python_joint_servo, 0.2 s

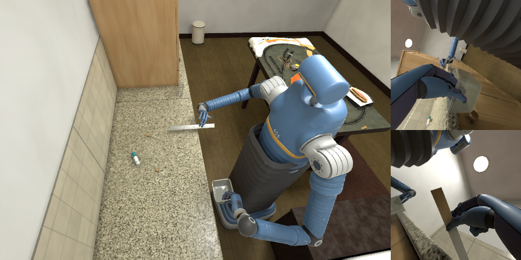R joints -32 42 14 115 -18 67 55, 399 -356 944, 52 84 -18, -16 30 94, 0, tips 15 37 143, 24 49 142, 7 48 142, -9 35 58. L joints -8 24 3 132 88 -93 -81, 399 182 894, 25 -45 -86, 36 86 -35, 0, tips 15 -32 144, 24 -48 143, 6 -47 142, -11 -45 137. Torso joints 457. Camera 742 495 2032, -21 -59 -78, -96 27 5
right.servo_j([-0.553, 0.740, 0.242, 2.012, -0.310, 1.170, 0.957])
right.gripper.move(0.000)
right.move_thumb(0.015, 0.037, 0.143)
right.move_index(0.024, 0.049, 0.142)
right.move_middle(0.007, 0.048, 0.142)
right.move_ring(-0.009, 0.035, 0.058)
left.servo_j([-0.132, 0.427, 0.053, 2.308, 1.533, -1.621, -1.410])
left.gripper.move(0.000)
left.move_thumb(0.015, -0.032, 0.144)
left.move_index(0.024, -0.048, 0.143)
left.move_middle(0.006, -0.047, 0.142)
left.move_ring(-0.011, -0.045, 0.137)
torso.move(0.457)

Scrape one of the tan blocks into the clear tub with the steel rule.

right.servo_j([-0.594, 0.830, 0.283, 2.061, -0.389, 1.092, 0.973])
right.move_thumb(0.017, 0.054, 0.141)
right.move_index(0.021, 0.040, 0.138)
right.move_middle(0.006, 0.041, 0.138)
left.servo_j([-0.144, 0.424, 0.056, 2.303, 1.523, -1.611, -1.429])
left.move_thumb(0.016, -0.048, 0.143)
left.move_index(0.020, -0.036, 0.138)
left.move_middle(0.006, -0.046, 0.141)
left.move_ring(-0.010, -0.041, 0.135)
